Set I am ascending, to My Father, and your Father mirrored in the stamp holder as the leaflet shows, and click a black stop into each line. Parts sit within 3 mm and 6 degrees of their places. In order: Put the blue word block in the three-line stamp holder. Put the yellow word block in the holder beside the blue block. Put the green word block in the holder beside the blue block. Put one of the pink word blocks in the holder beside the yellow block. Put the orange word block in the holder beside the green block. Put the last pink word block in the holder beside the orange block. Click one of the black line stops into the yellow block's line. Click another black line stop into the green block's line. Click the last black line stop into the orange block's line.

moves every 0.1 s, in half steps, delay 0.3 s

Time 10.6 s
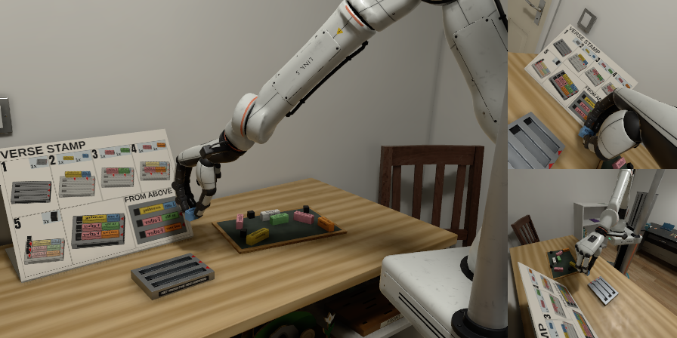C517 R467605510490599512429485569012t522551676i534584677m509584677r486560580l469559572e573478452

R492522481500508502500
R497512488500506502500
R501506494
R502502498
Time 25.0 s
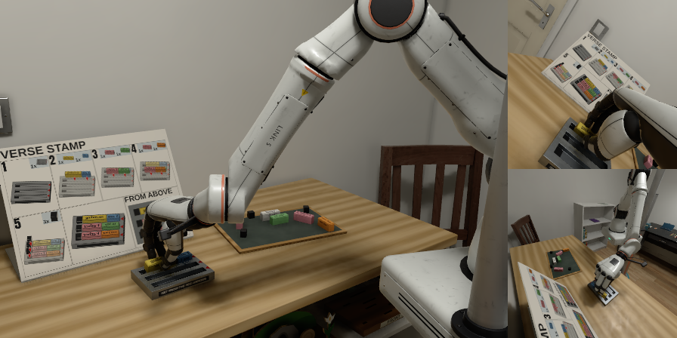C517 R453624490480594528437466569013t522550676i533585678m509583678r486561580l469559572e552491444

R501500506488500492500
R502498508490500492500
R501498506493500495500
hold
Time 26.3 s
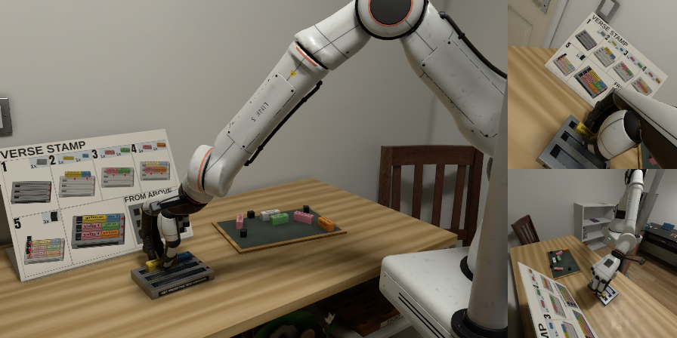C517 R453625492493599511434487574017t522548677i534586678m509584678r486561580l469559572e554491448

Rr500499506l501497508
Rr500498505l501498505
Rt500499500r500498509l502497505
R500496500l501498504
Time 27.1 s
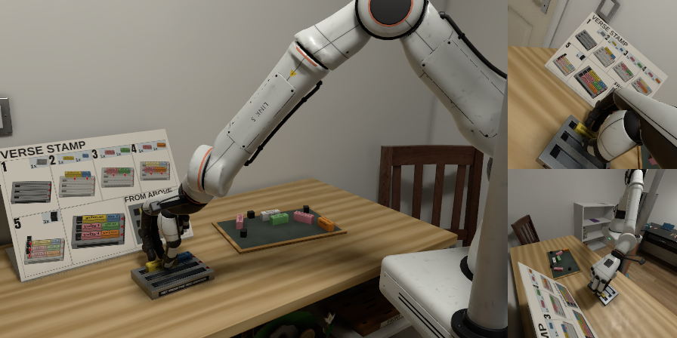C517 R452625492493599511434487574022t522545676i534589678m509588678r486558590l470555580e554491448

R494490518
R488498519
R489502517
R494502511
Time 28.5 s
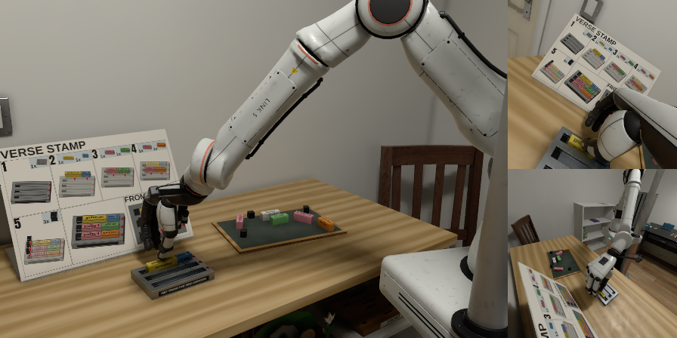C517 R450621497485599507440485579023t521545676i534589678m509588678r486558594l470555584e556490450

hold
hold
hold
Rt500499501i500502501
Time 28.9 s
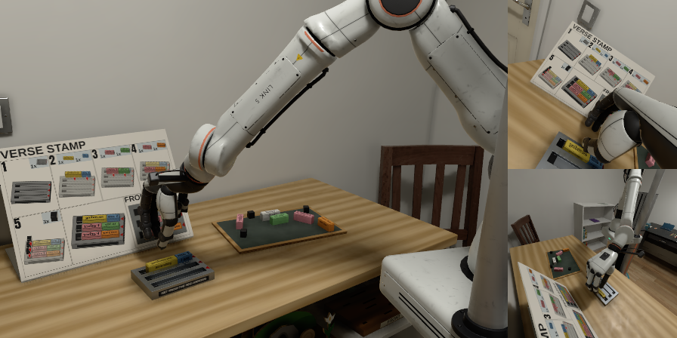C517 R449615497484599507440485579023t521545676i534589678m509588678r486558594l470555584e558487450

Rt500489502i499514503m499492493
Rt500469504i497534504m498476471
Rt501457501i494547500m499477449
Rt501458497i490541495m502486442
Rt501470495i492524494m501497467
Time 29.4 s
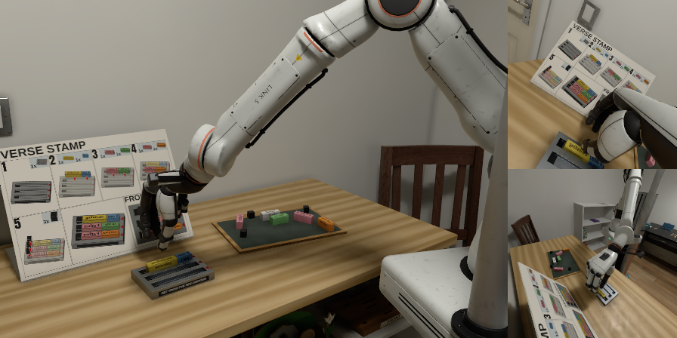C517 R449615497484599507440485579032t521537678i533599681m508582672r486558594l470555584e558487450

Rt500484496i495509497m500498487
Rm500500494
Rm500501495
R505494505500500502500t499508501i499496501
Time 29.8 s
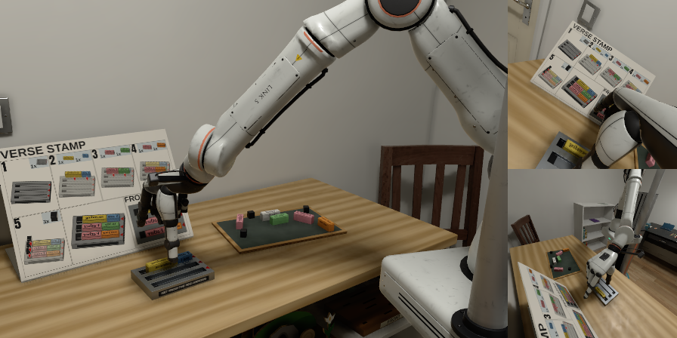C517 R449615497484599507440485579096t522487676i523648677m509561611r486558594l470555584e558487450

R515488519501498506500t499514501i499491501
R524480534502496508500t500516501i500488501
R530470543502492510500t500513500i500492499
R533464548500488508500t500513500i500495498
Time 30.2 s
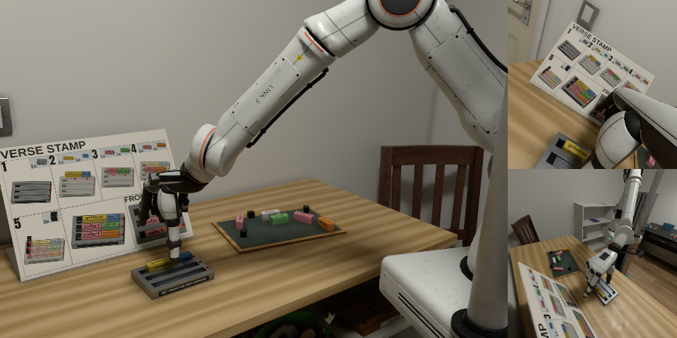C517 R450614498483598507440484579091t521490676i522643678m509562606r486558594l470555584e558487450

R536462549497488507500t500514500i500494499
R538460551495488505500t500513500i500489500
R551458564494488501500t500511500i500488500
R570450585495490495500t500510500i500488500
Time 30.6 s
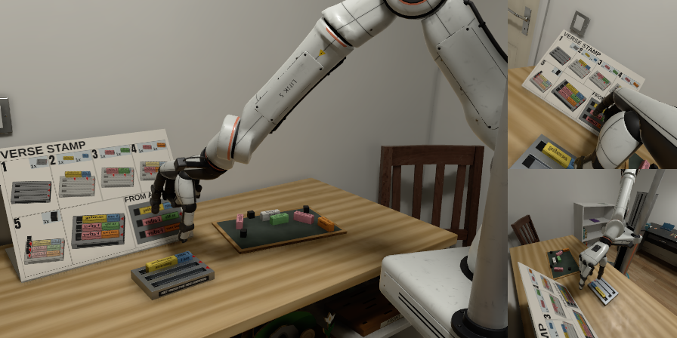C517 R456608508477597507436480574066t521509676i521630678m509562606r486558594l470555584e565483453

R577442598495494495500t500507500i500488500
R571434599495498497500t500501500i500495500
R570438595494504499500t500501500i500495500
R570440593492512502500t500503500i500494500m500500499r500500499
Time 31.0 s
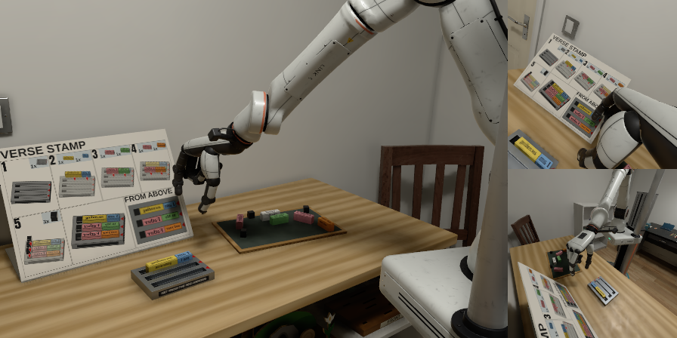C517 R468598523477597501430483570044t521523677i521615678m509562606r486558594l470555584e576478458

R564458576489518498500t500499500i500499500m501500500r500499500
R552480552489522494500t500501500i500499500m501500500
R543500536488526492500m500500501
R541506530490528492500t500501500m499500500
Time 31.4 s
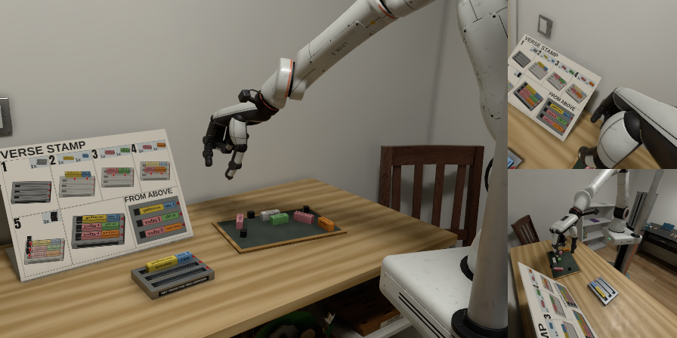C517 R482585543477597496434487574037t521526677i522607678m509562605r486558593l470555584e586475461

R538512524490532490500
R533514521490536490500
R531520520490540492500
R531526518492544492500
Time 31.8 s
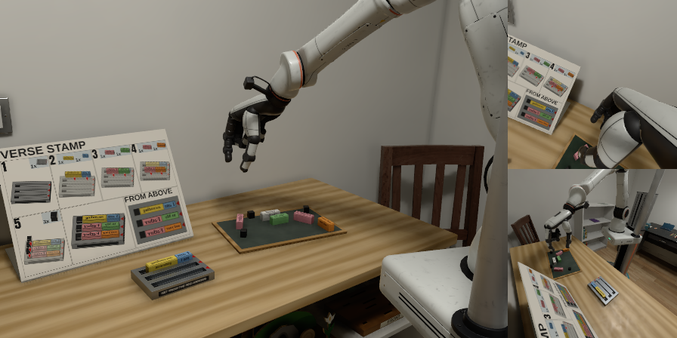C517 R492585551480598491450498586037t521526677i522607678m509562606r486557594l470555584e588475463

R530532514492550492500
R527536512494554491500
R530542508495562489500
R533550503499570488500
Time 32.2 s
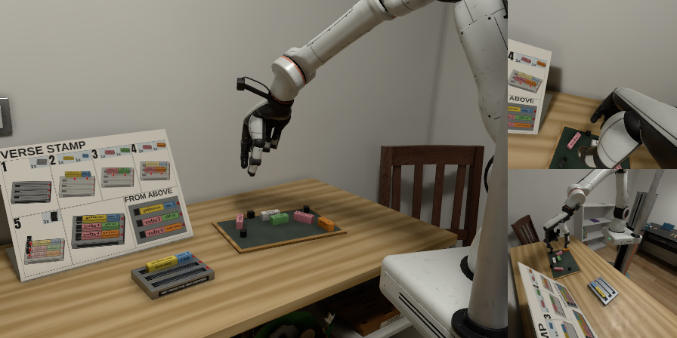C517 R499590555482598488480508598037t521526677i522607678m508562605r486557594l470555584e586476464

R536552498503576487500
R539556493507578484500
R538554487509574484500
R533550482509566484500
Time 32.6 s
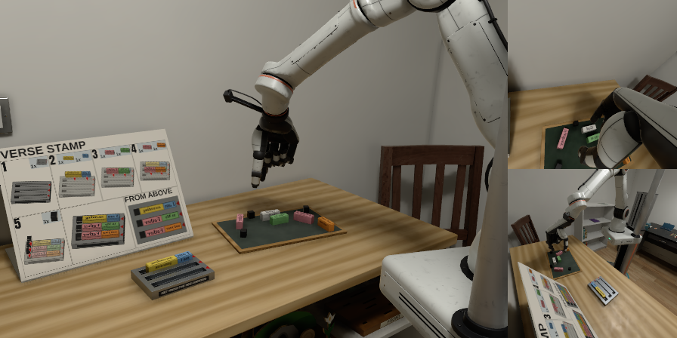C517 R507600557484598493530512595037t521526677i522607678m508562605r486557594l470555584e580480467

R527542482509556486500
R519534484510544488500
R512524487508532490500
R506518490505520493500
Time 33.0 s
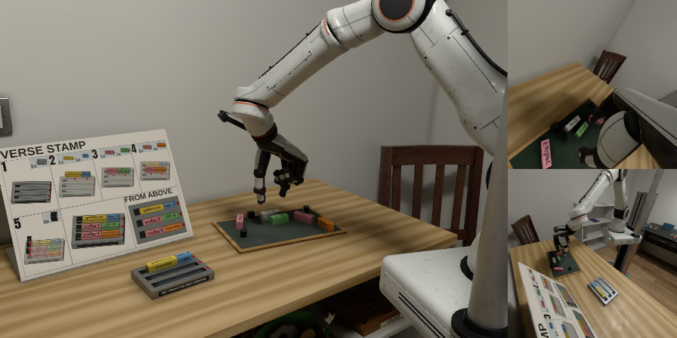C517 R516611556494600505575501566037t521526677i522607678m508562605r486557594l470555584e568489472

R505510493503510495500
R503504495502504498500
hold
hold
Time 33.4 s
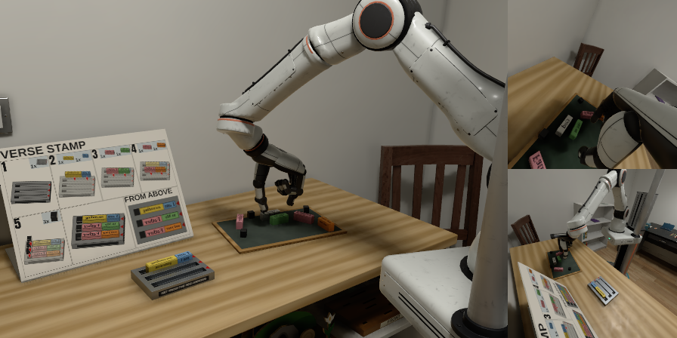C517 R519616554503599511588492547037t521526677i522607678m508562605r486557594l470555584e560497475

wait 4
R503498497
hold
R502498498
hold
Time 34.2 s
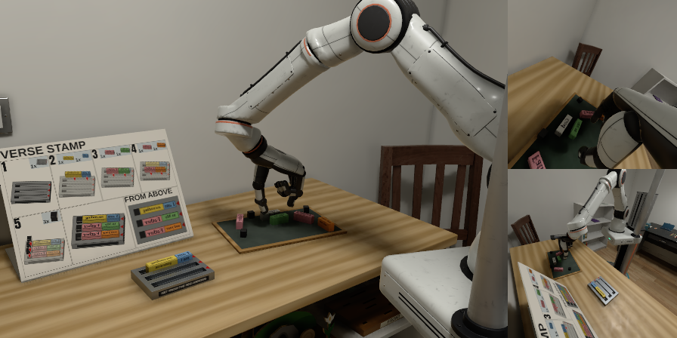C517 R519616554503599511588492547037t521526677i522607678m508562605r486557594l470555584e560497475

R503502503t500501500i500499500
R505512523500500502500t500505499i500495499m500500498r500501498l500501499
R509522541499498504500t500501500i500499500m501500500r500501500l501500500
R509530539m500500501l500500501
R506528527
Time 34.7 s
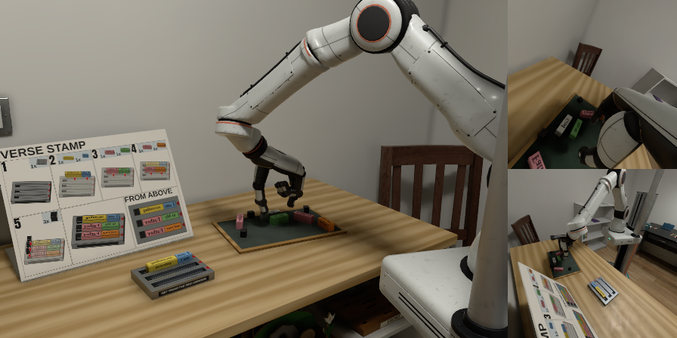C517 R519617555503599512588492547037t521526677i522607678m508562605r486557594l470555584e560497475

R503528512
R503522503
R502516500l501500500
R502510500
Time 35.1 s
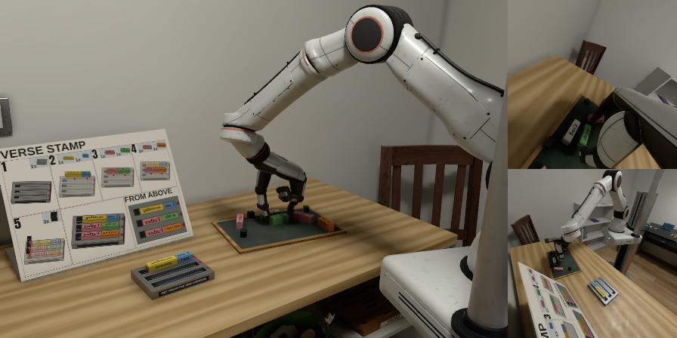C517 R520623562501599510588494548035t521527677i522606678m509562606r486558594l469555585e559502480

hold
R503500497
Rt500501500i499499500
Rt500505500i499495500
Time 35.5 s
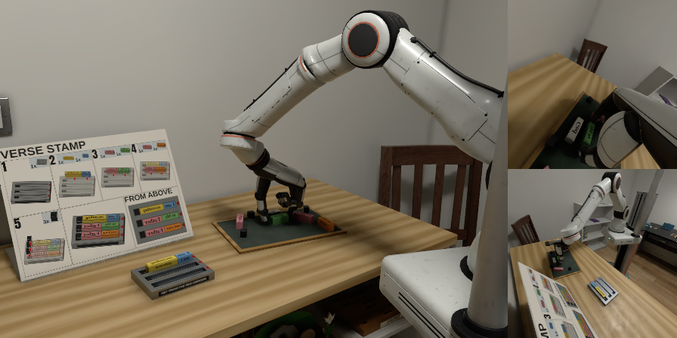C517 R520627563501599511588494548036t521527677i522606678m509562606r486558594l470555585e558504481

hold
Rt500501500i500498500
Rt500508499i501491499m500500498r500500498l500500498
Rt501515497i502484497m500499495r500500496l500500496
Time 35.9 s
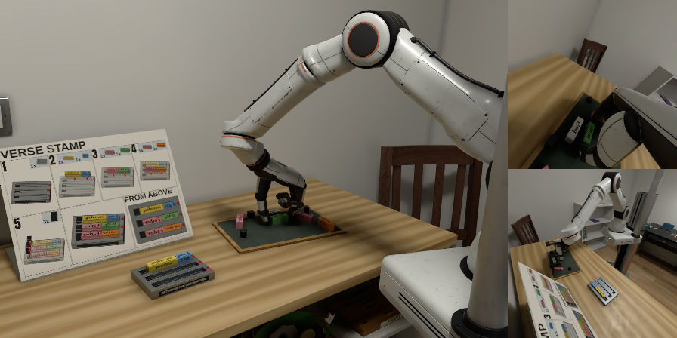C517 R520627562501599511588494548032t521530677i521604678m509562605r486558594l470555585e558504481

Rt501519496i502481496r499500496l501500496
Rt501516497i501484496m500500495r499500496l501501496
Rt501514498i501486497m500500495r500500496l501501496
Rt501512498i501488498m500500496r500501496
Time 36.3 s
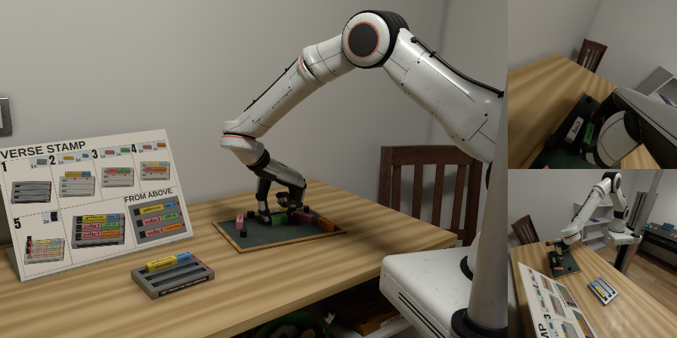C517 R520627562501599511588494548027t521533676i522600678m509561602r486558591l470556582e558504481

Rt501510498i501490498m500500496r500501496l500501497
Rt501507499i501493499m500500496r500501496l500501497
R502490500t501505499i501495499m500501496r500501496l500501497
R502480500t500504499i501496499m500502498r499502498l500501499
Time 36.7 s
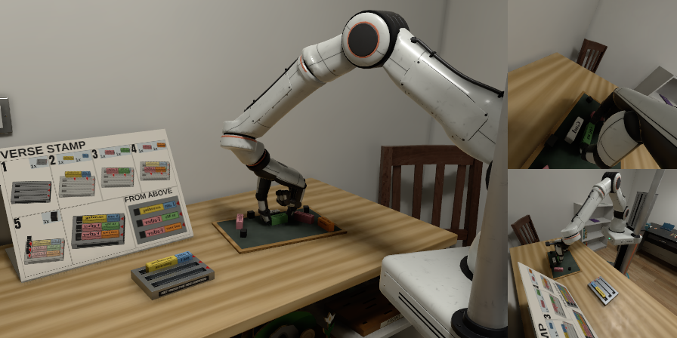C517 R520627562501599511588494548027t521532677i521600678m509561596r486558586l470557577e558504481

R502466498m500502501r499501501l500500501
R503454497t500507499i500494499m500501502
R499456496500486500500t501511499i501490499m500500501r500501500l501500500
R495468495496462501500t501515498i502487498m500500498r500501498l501501499
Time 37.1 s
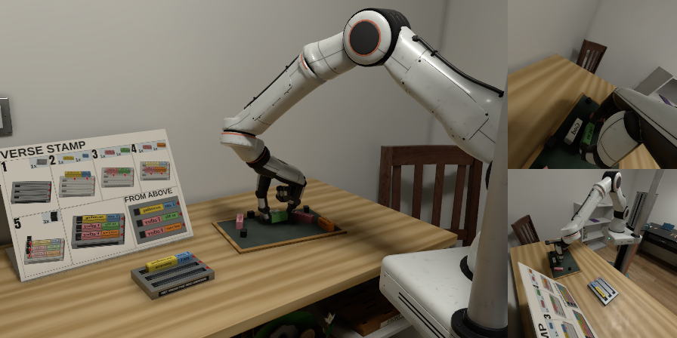C517 R520625562501599511588494548029t521531676i521601678m509562592r486559582l469558575e558504481

R492476490495444503500t501513498m500501497r500501497l500501498
R493474487495434505500t500510498i501490498m500501497r500501497l500501498
R493474485495430505500t500507499i500492499
R492474483497430503500t500505499i500494499
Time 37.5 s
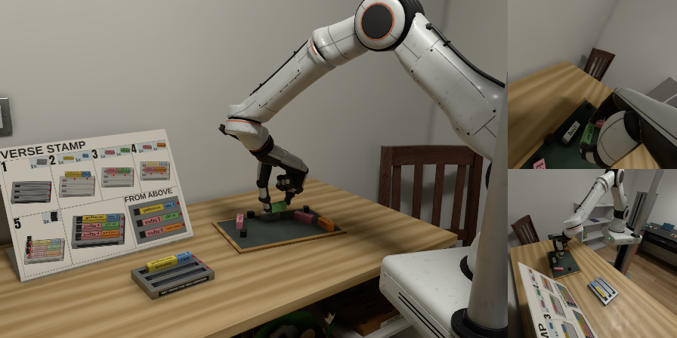C517 R519617562499600509577495564028t521533677i522601678m509563592r486560582l469559575e563496477

R491476479497428503500t501504499i501495499m500499502r500499502l501499501
R492480473497428505500t501503499i501496499m500499504r500499503l501498503
R493488469499428504500t500503500i500497500m500499506r500499505l501498504
R494496464501430504500t500505499i500496499m500499505r500499504l501499504
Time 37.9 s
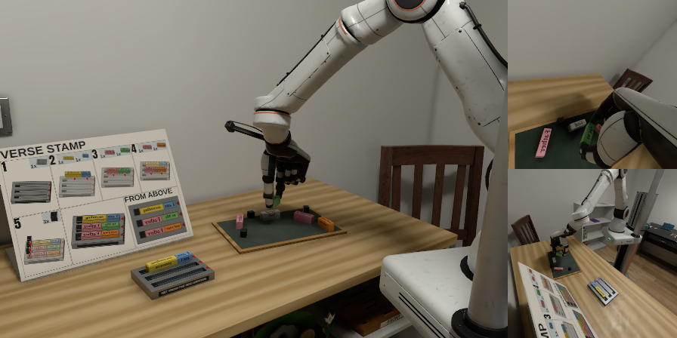C517 R516612558493600503534500594029t521532677i521601678m509564590r486561580l469559573e574484470

R496504464501430504500t500509499i501492499m500500501r500500501l501500501
R496510464503428505500t500508499m500501497r500501497l500501498
R497518466506432507500i501493499m500500496l500501497
R501526467504440507500t500506499m500500497r499501497
